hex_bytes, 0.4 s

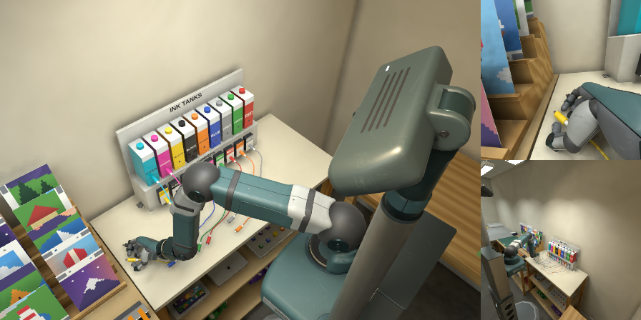R -363 1199 636, -66 66 -37, -49 -1 87, 16, tips 18 25 106, 18 68 107, 6 43 74. Base. Camera 1197, 0 74 68, 100 -1 0

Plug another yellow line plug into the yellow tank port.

800800800800800800E6A80183E7FE8067BF80480380F80D800800800
